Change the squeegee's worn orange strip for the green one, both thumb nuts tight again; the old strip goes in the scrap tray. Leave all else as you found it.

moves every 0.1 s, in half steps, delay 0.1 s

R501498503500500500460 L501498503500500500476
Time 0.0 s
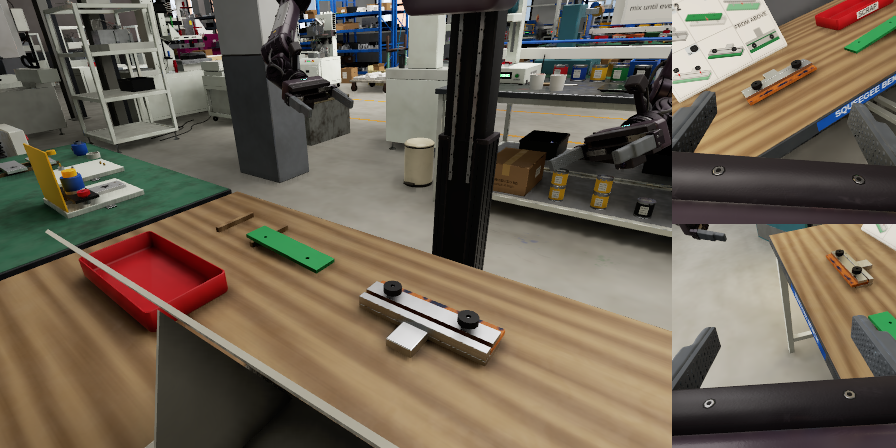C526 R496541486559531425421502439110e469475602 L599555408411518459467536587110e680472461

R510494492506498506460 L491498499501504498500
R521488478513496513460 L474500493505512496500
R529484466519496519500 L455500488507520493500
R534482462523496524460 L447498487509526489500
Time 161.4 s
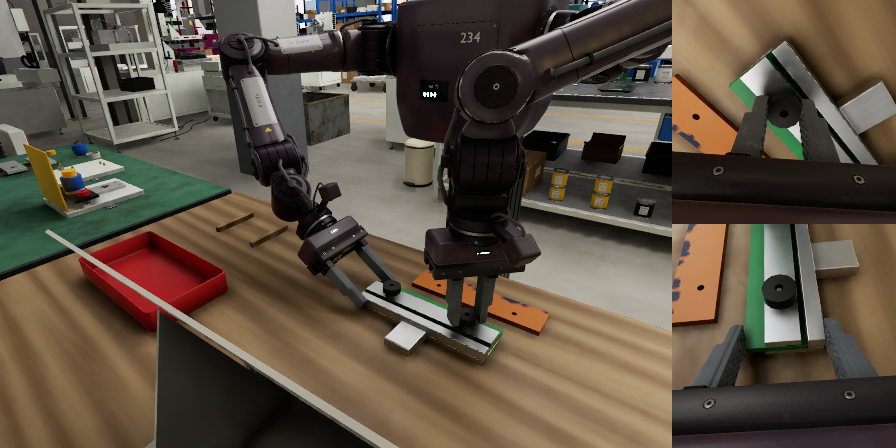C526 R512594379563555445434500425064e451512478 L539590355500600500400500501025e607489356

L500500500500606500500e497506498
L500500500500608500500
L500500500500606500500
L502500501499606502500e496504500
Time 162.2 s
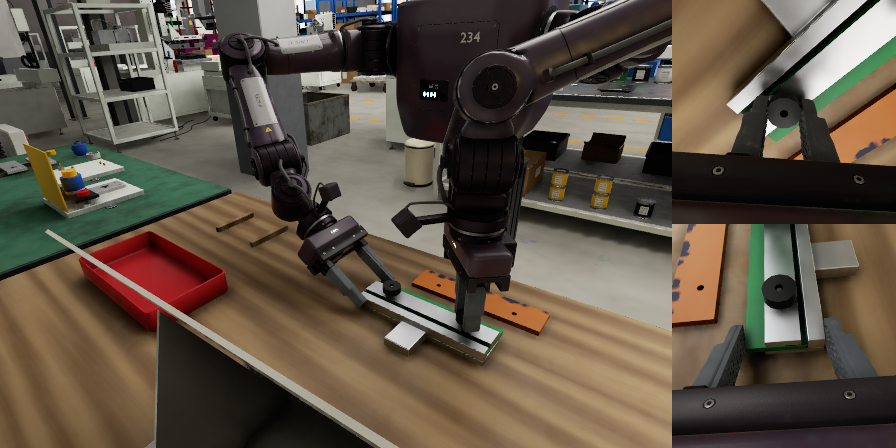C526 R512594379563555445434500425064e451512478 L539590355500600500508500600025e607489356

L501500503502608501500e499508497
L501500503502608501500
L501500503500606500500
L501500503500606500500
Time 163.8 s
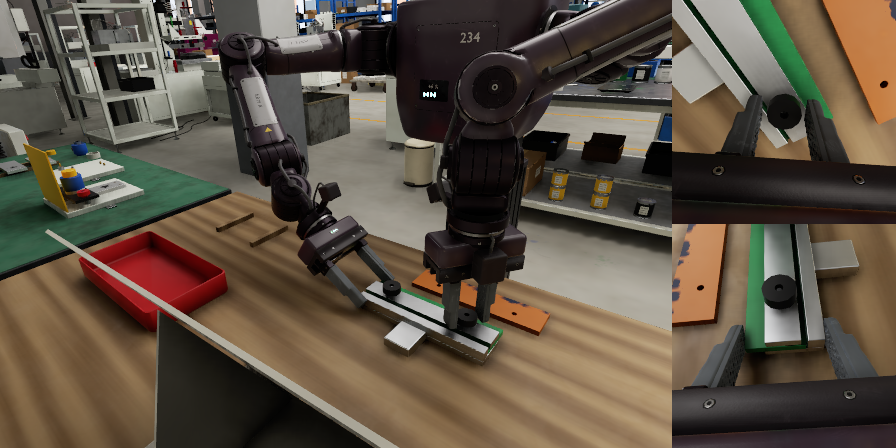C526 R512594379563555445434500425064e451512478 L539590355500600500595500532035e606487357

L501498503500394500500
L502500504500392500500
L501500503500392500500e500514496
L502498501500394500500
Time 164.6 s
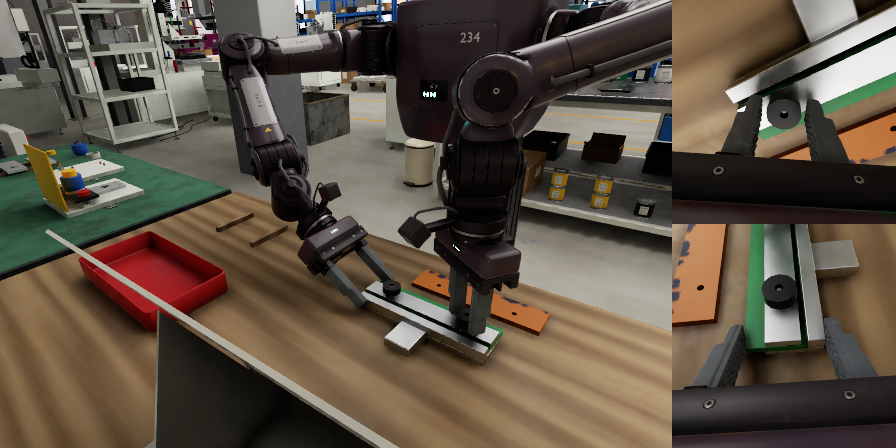C526 R512594379563555445434500425064e451512478 L539590355500600500461500592035e609495354

L501498503500394500500e494494501
L501498503500394500500
L501498503500394500500e494508498
L502500501498394499500e493498500
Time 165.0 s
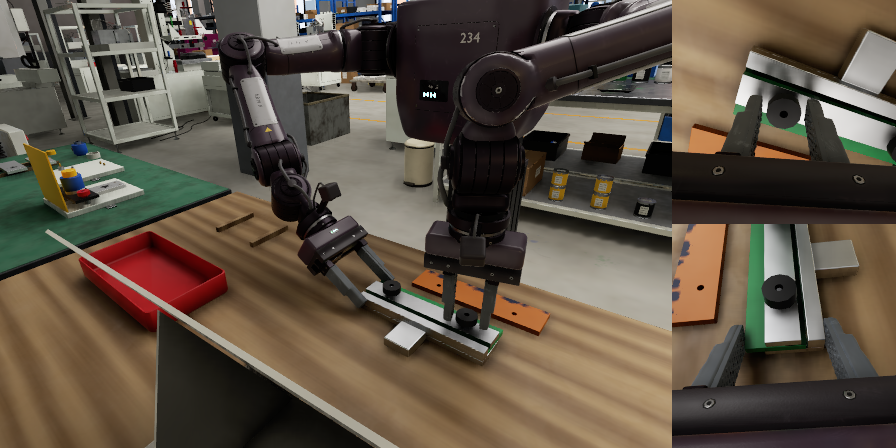C526 R512594379563555445434500425064e451512478 L539590355500600500406500535035e609496354

L502498501498392499500e490496501
L501498503500392500500
L501498503500394500500e496500500
L501500503500394500500e492492502
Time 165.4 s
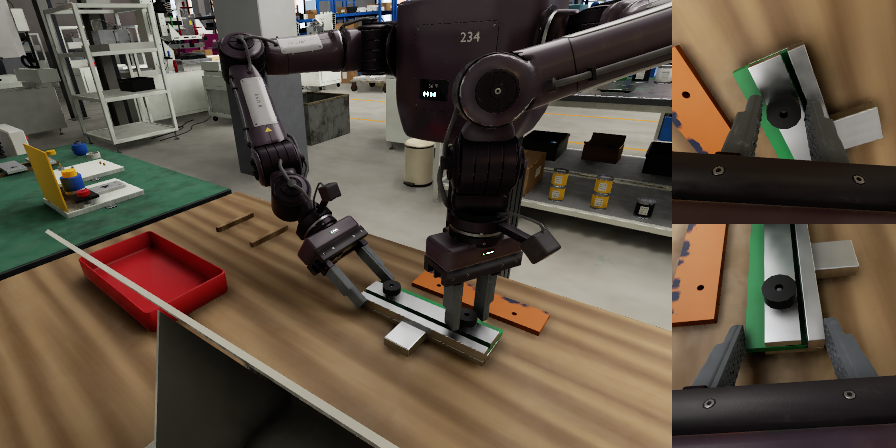C526 R512594379563555445434500425064e451511478 L539590355500600500411500455035e609497354

L501498503500394500500
L501498503500394500500e496502500
L502498501500392500500e494494501
L502498501500392500500
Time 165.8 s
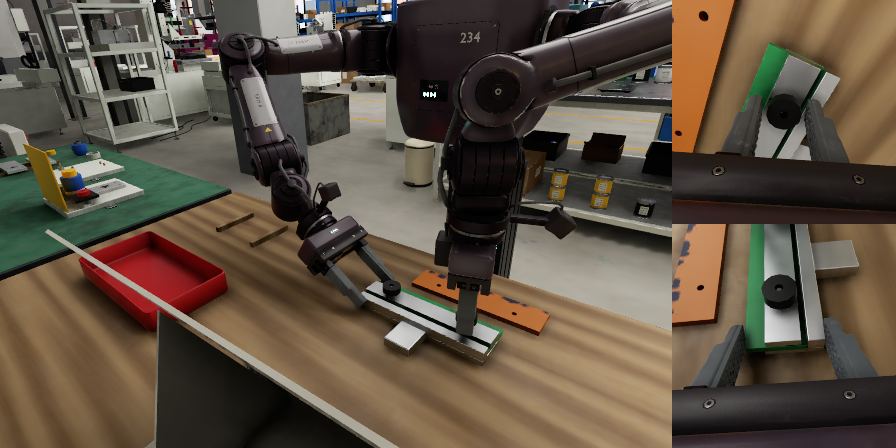C526 R512594379563555445434500425064e451512479 L539590355500600500472500404035e609496354

L501500503500394500500e496500500
L501500503500394500477e490496501
L501496503500394500500
L501498503500400500500
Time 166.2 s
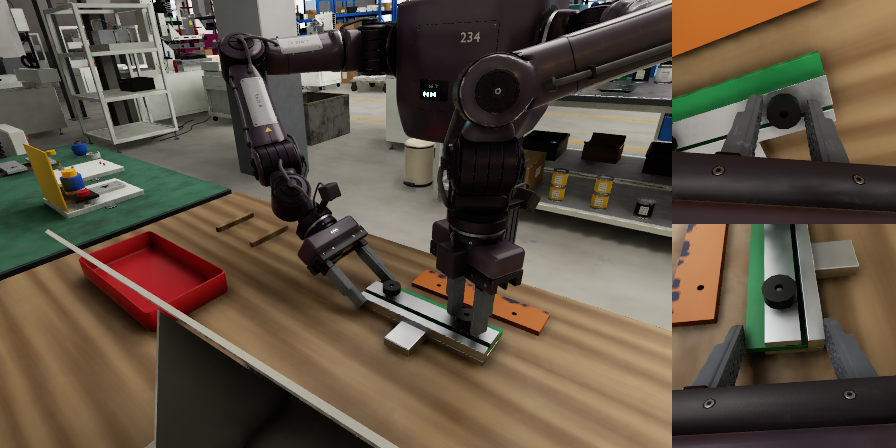C526 R512594379563555445434500425064e451511478 L539590355500600500551500414035e609495354

L502498501500438500500e496504500
hold
L501498503500498500500
hold
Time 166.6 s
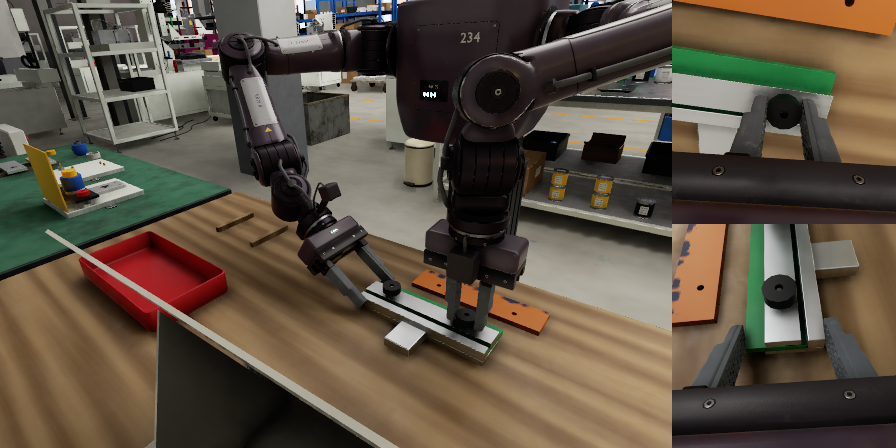C526 R512594379563555445434500425064e451512478 L539590355500600500579500439026e609497354

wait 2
L501498503500546500500
L501498503500590500500
L501498503500606500500
L501498503500606500500e491482503
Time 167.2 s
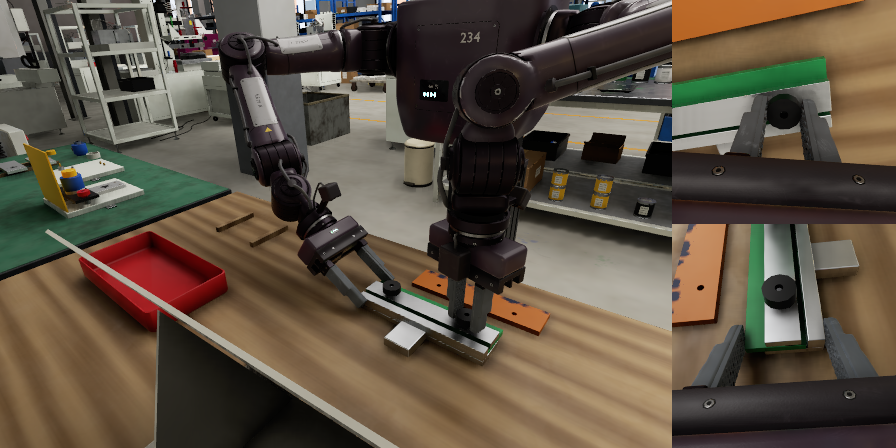C526 R512594379563555445434500425064e451512479 L539590355500600500546500411026e609496354

L502498501500606500500
L502498501500608500500
L502498501500608500500e490482505
L502498501500606500500
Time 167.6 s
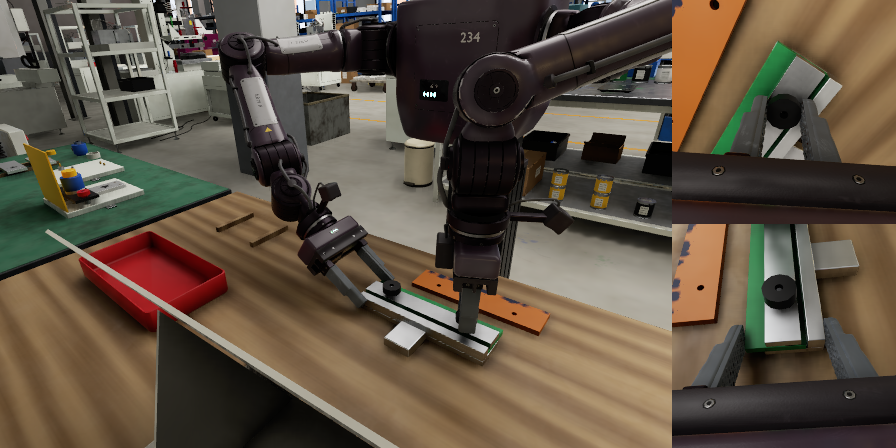C526 R512594379563555445434500425064e451512478 L539590355500600500465500406026e608493355

L501498503500606500500
L501498503500606500500
L501498503500606500500e493498500
L502498501500606500500
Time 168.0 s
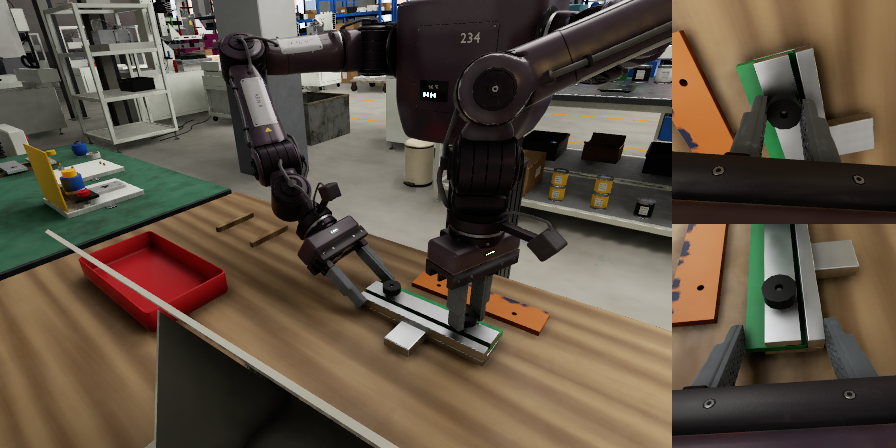C526 R512594379563555445434500425064e451512479 L539590355500600500408500461026e607489356

L502498501500608500500e497506498
L502498501500608500500
L501498503500606500500e496500500
L501498503500606500500
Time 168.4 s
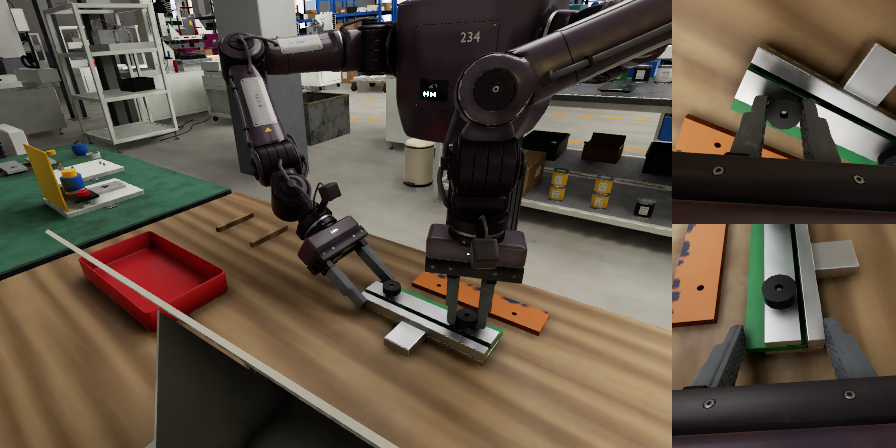C526 R512594379563555445434500425064e451511478 L539590355500600500409500541026e607489356

L501498503500606500500e493502500
L501498503500608500500e497510498
L502498501500608500500
L502498501500606500500e496500500
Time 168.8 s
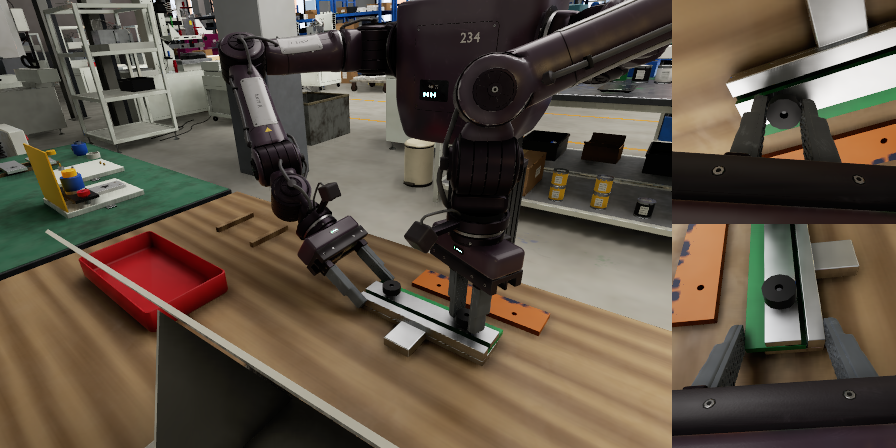C526 R512594379563555445434500425064e451512479 L539590355500600500468500595026e607490356

L502498501500606500500
L501498503500608500500
L501498503500608500500e497506498
L501498503500606500500
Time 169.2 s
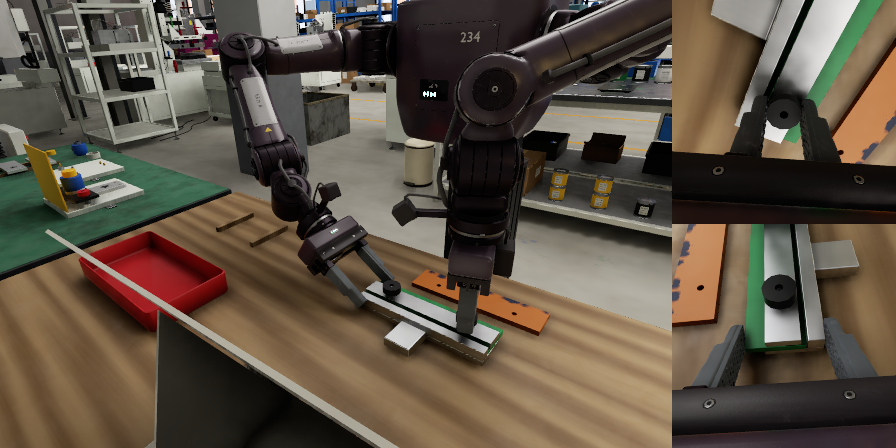C526 R512594379563555445434500425064e451511478 L539590355500600500547500588026e606488356

L502498501500606500500
L502498501500608500500
L502498501500608500500
L501498503500600500510
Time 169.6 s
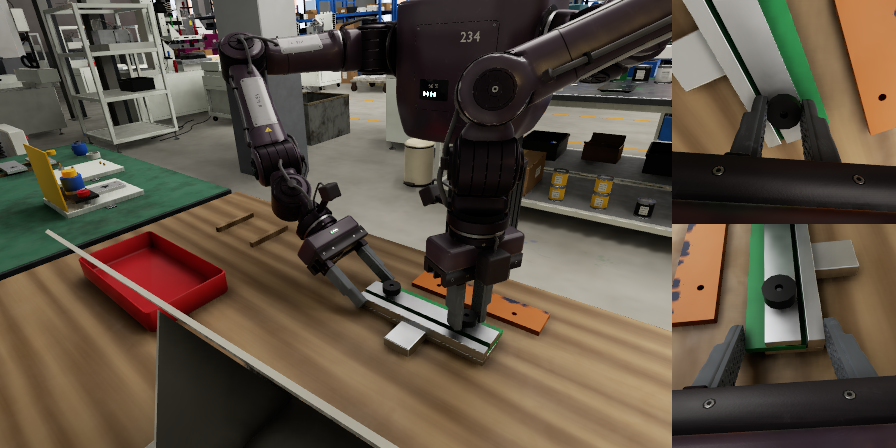C526 R512594379563555445434500425064e451511478 L539590355500600500597500525026e606487356

L502498501500560500508
L502498501500520500500
hold
L501498503500492500500
